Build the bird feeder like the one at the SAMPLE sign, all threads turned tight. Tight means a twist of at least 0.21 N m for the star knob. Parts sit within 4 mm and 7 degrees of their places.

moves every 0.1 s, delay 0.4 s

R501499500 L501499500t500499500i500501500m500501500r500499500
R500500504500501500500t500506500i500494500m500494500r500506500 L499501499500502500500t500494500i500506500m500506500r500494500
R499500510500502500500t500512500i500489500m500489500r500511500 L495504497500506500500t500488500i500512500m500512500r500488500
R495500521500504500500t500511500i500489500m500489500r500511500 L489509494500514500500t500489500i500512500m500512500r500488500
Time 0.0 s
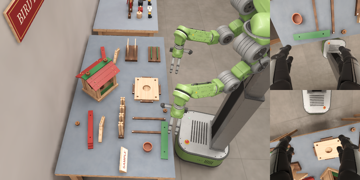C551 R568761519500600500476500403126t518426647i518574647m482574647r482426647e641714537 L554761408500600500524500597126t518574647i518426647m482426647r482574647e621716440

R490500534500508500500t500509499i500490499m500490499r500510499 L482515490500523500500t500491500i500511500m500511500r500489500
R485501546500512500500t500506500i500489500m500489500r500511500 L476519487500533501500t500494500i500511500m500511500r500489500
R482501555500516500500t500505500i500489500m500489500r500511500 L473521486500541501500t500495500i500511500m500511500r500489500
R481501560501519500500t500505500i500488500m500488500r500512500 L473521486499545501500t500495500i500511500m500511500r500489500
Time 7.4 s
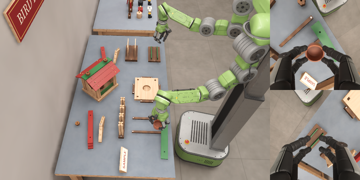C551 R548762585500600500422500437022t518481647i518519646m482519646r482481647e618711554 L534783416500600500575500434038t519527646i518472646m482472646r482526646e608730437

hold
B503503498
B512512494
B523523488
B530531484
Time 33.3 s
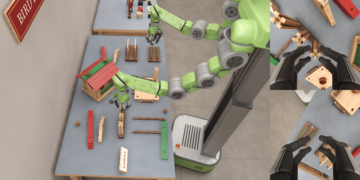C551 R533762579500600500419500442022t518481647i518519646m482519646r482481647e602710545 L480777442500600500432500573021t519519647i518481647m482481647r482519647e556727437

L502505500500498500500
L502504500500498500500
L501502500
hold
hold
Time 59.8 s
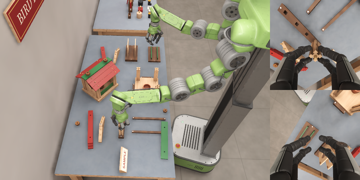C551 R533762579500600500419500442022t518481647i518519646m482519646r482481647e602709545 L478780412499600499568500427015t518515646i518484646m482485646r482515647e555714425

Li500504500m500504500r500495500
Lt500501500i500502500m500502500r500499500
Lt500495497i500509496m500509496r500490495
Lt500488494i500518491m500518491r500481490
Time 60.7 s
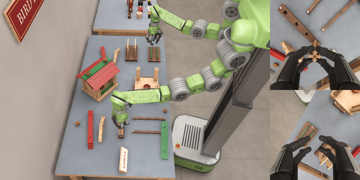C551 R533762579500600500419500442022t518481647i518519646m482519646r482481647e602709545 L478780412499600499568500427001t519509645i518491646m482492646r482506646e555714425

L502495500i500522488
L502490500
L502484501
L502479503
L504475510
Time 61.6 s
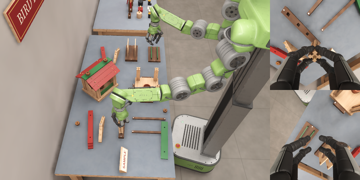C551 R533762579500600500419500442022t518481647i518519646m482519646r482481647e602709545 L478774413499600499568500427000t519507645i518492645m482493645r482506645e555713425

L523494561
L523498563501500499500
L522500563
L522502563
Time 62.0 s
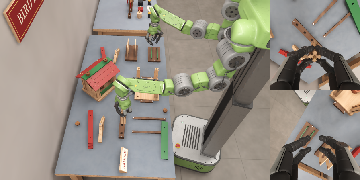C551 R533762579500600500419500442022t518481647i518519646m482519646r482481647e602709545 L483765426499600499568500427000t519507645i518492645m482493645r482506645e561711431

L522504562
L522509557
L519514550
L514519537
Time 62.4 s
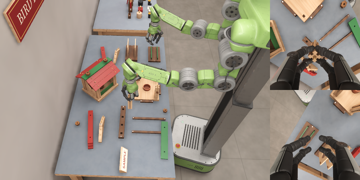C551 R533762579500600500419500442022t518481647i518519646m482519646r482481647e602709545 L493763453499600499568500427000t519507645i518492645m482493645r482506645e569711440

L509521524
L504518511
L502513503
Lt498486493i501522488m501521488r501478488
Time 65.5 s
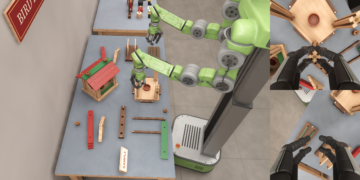C551 R533762579500600500419500442022t518481647i518519646m482519646r482481647e602709545 L504776484500600500570500429000t519507645i518492645m482493645r482506645e574714450

L501505499i502522488m502521488r502479488
L501505499i502522488m502521488r502479488
L501505499i502522488m502521488r502479488
L501503500i502522488m502521488r502479488
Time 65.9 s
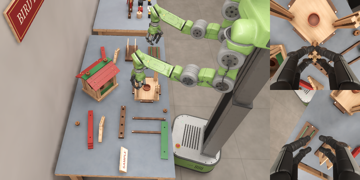C551 R533762579500600500419500442022t518481647i518519646m482519646r482481647e602709545 L504778484500600500570500429000t519507645i518492645m482493645r482506645e574715450

Li502522488m502521488r502479488
Li502522488m502521488r502479488
Li502522488m502521488r502479488
Li502522488m502521488r502479488
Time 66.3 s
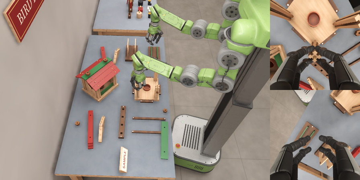C551 R533762579500600500419500442022t518481647i518519646m482519646r482481647e602709545 L504780484500600500570500429000t519507645i518492645m482493645r482506645e574716450

Lt499492497i501512495m501511495r501489495
Lt500500501i500501500m500501500r500499500
L501501499t500501500i500499500m500499500r500501500
Lt500501500i500499500m500499500r500501500
L501501499t500502499i500498500m500498500r500501500
Lt500502499i500498499m500498499r500502499
Lt499509500i500492500m500492500r500510500
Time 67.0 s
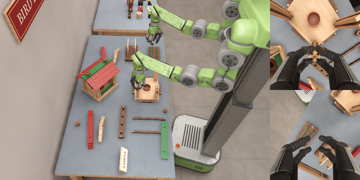C551 R533762579500600500419500442022t518481647i518519646m482519646r482481647e602709545 L504780484500600500570500429001t519508646i518491646m482492645r482507646e574716450

Lt499510501i500490501m500490501r500513500
Lt500507501i500492501m500493501r500510501
Li500497501m500497501r500504501
R501501500500498500500 L501496499
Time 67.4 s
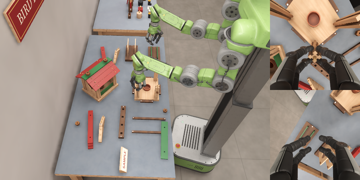C551 R533762579500600500419500442022t518481647i518519646m482519646r482481647e602709545 L504781484500600500570500429006t519511645i518488645m482489645r482509646e574716450

R501504502500493500500 L501492499i500501500r500499500
R501508505499484499500 L501485499500499500500
R501513508499474499500 L501478497
R501516510499465499500 L501474490500498500500
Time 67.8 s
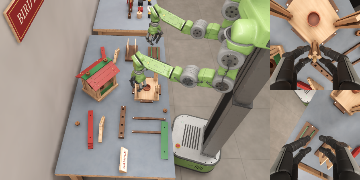C551 R533762579500600500419500441022t518481647i518519646m482519646r482481647e602709545 L504781484500600500570500429023t519519646i518480647m482481646r482520647e574716450

R501517510499457498500 L503475480500496500500
R501517510500452498500 L504480466500493500500
R501517509500450498500 L505486453500490500500
R502516508501449498500e493494504 L506491444500488499500e506500490
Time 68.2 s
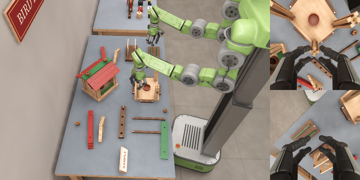C551 R533767582501600499440500420022t518481647i518519646m482519646r482481647e601709546 L504773483499600500571500429022t519519646i518481646m482481646r482519647e574714449

R501515509501449498500e497496501 L506494440500485499500e512501482
R501516508502450498500 L506497438500483500500
R501517509502450498500 L506498438499482500500
R502519509502450498500 L506498438499481500500e505504486
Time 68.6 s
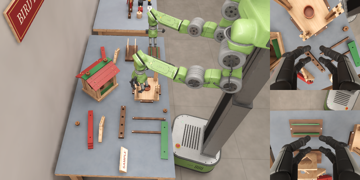C551 R534775587506600500508499400022t518481647i518519646m482519646r482481647e598708549 L506766467499600500579501439022t519519646i518481646m482481646r482519646e578711443

R502521510503451499500 L506498439499480500500e502506487
R502524509503456500500 L506499439499480500500e499503487
R502525507502464500500 L506498438499480500500e497499486
R502523505502475500500e501504500 L506498438499481500500e494499485
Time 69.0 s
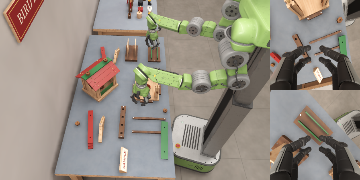C551 R534782591507600507575500434022t518481647i518519646m482519646r482481647e596708549 L507764440500600501592501461022t519519646i518481646m482481646r482519646e584711436

R501517503501486500500 L506498438499482500500
R500510501501494501500 L506498439499483500500
Re501508500 L506498440499484500500
L505498443499486500500
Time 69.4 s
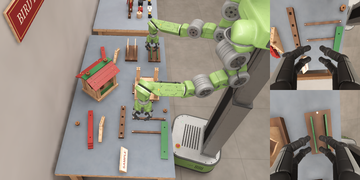C551 R534793595502599513599499488022t518481647i518519646m482519646r482481647e598712549 L510763413500600501599500490022t519519646i518481646m482481646r482519646e585713430

R501499500500500500500 L505498450499489500500
L504498462499493500500
R501499500 L502498477499496500500
L501499489
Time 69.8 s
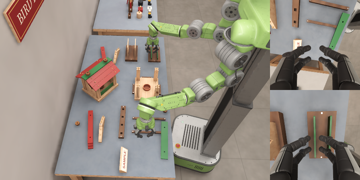C551 R534797596500599514600500497022t518481647i518519646m482519646r482481647e598713549 L512763387500600501599500515022t519519646i518481646m482481646r482519646e581711422

L501499496
hold
hold
hold
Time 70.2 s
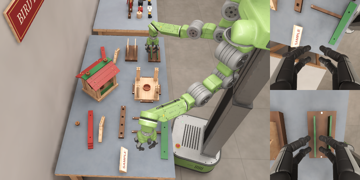C551 R534797595500599514600500497022t518481647i518519646m482519646r482481647e598713550 L513762372500600500597500525022t519519646i518481646m482481646r482519646e577710414

hold
L501499501
L501500502
hold
hold
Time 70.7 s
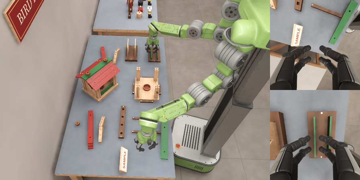C551 R534797595500599514600500497022t518481647i518519646m482519646r482481647e598713549 L512762372500600500597500524022t519519646i518481646m482481646r482519646e576710414

hold
R501503500 Le500495500
R501508501
R501512501
R501515501
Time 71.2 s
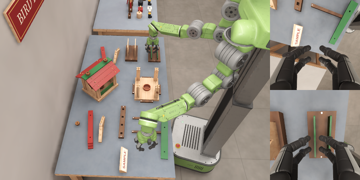C551 R534797595500599514600500497022t518481647i518519646m482519646r482481647e598713549 L512763372500600500597500524022t519519646i518481646m482481646r482519646e577710414

R501512500
R502509500
R501504500
hold
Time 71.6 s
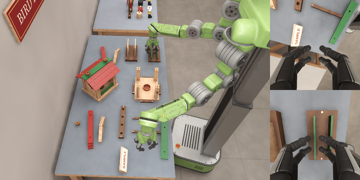C551 R534801596501599514600500497022t518481647i518519646m482519646r482481647e597713550 L513763372500600500597500524022t519519646i518481646m482481646r482519646e577709414

R502501500499501500500
hold
R501501500500500500500
Rt500503500i500498500m500498500r500502500
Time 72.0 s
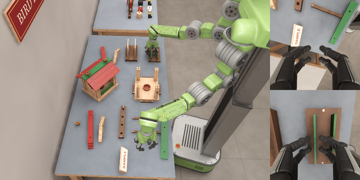C551 R534804596500599514600500497022t518481647i518519646m482519646r482482646e596715551 L512763372500600500597500524022t519519646i518481646m482481646r482519646e577709414

Rt500505500i500495500m500496500r500504500
R502501500t500505500
Rt500505500i500495500m500496500r500504500
Rt500505500i500495500m500496500r500504500
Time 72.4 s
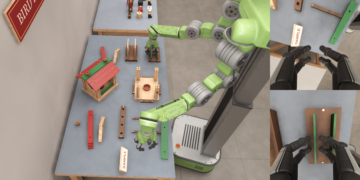C551 R534805596500599514600500497022t518481647i518519646m482519646r482482646e596715551 L512763372500600500597500524022t519519646i518481646m482481646r482519646e577709414

Rt500505500i500495500m500496500r500504500
Rt500505500i500495500m500496500r500504500
Rt500505500i500495500m500496500r500504500
Rt500500499i500500499m500496501r500504501
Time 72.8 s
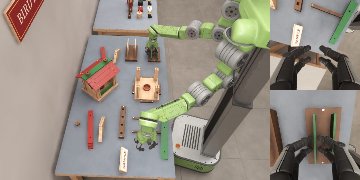C551 R534805596500599514600500497010t518487647i518514646m482515646r482485646e596715551 L512763372500600500597500524022t519519646i518481646m482481646r482519646e577709414

Rt500500499i500500499m500496500r500504500
Rm500495500r500505500
Rt500504499i500495498m500495498r500505498
Rt500511495i500484493m500485493r500515493
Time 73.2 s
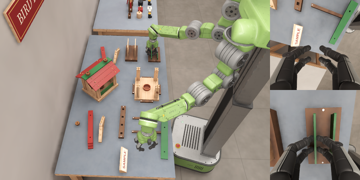C551 R534805596500599514600500497003t518491647i518510647m482511646r482489646e596715551 L512763372500600500597500524022t519519646i518481646m482481646r482519646e577709414

Rt500518491i500474487m500475486r500525486
Rt500520489i500472484m500472483r500528483
Rr500527484
Ri500473485m500473485
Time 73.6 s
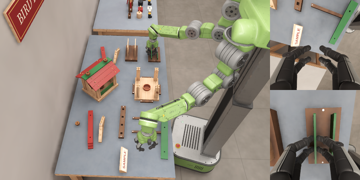C551 R534804596500599514600500497003t518491647i518510646m482510647r482491647e596715551 L513763372500600500597500524022t519519646i518481646m482481646r482519646e577709414

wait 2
R501496500
R501491500
R501483500
R500475498
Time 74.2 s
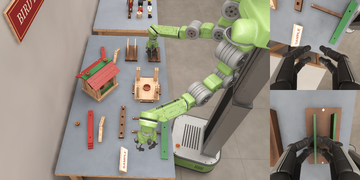C551 R534805596500599514600500497000t518493646i518509646m482508646r482493646e596715551 L512763372500600500597500524022t519519646i518481646m482481646r482519646e577709414

R498467492500500501500e507494493
R495461484500500502500e508494490
R492460472500500502500
R489462461500500503500
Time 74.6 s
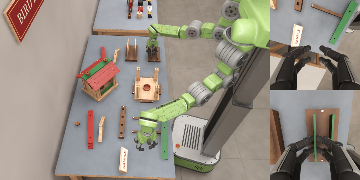C551 R534801596500599514600500497000t518493646i518508646m482508646r482493646e597714550 L512763372500600500597500524022t519519646i518481646m482481646r482519646e577709414

R489469451500500503500
R490475444499500504500
R492481440499500505500
R495485439499500506500
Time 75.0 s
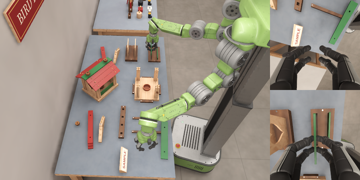C551 R531785588498599514600503497000t518493646i518508646m482508646r482493646e601711545 L512762372500600500597500524022t519519646i518481646m482481646r482519646e577708414

R499487439500500506500
R503488438499500506500
R507488438499500506500e518506486
R510487439499500506500e518506488
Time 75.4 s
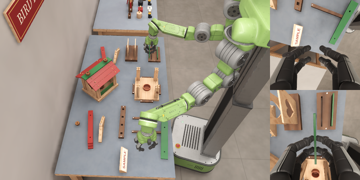C551 R526774565491599514600509497000t518493646i518508646m482508646r482493646e607710536 L512763372500600500597500524022t519519646i518481646m482481646r482519646e577708414

R515488439499500506500
R518489441499500505500
R520494446500500504500
R520499453499500504500
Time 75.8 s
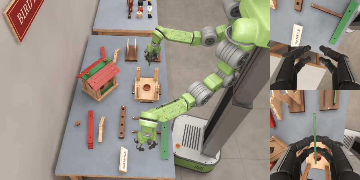C551 R526768538482597515598519497000t518493646i518508646m482508646r482493646e615712528 L512763372500600500597500524022t519519646i518481646m482481646r482519646e577708414

R517507465499500503500
R512512477
R507513489
R503510497
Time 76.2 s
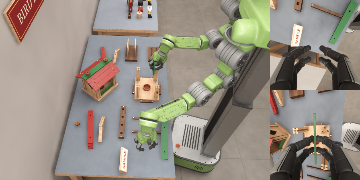C551 R533763512474595515596527497000t518493646i518508646m482508646r482493646e622713524 L512763372500600500597500524022t519519646i518481646m482481646r482519646e577708414

R502506500
hold
hold
hold
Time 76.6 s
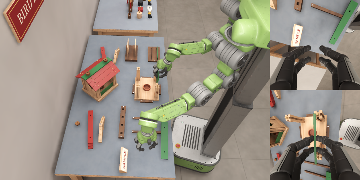C551 R538767500472595515596529497000t518493646i518508646m482508646r482493646e625715524 L512763372500600500597500524022t519519646i518481646m482481646r482519646e577709414

hold
hold
R501499501
hold
hold
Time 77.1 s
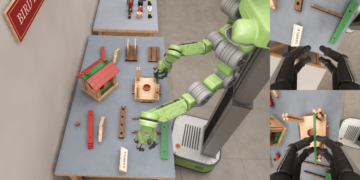C551 R538769500472595515596529497000t518493646i518508646m482508646r482493646e625716524 L512763372500600500597500524022t519519646i518481646m482481646r482519646e577709414

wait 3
R502500501
R502502501
R501503501
R501503501
R502503501
R503502501
R504501501
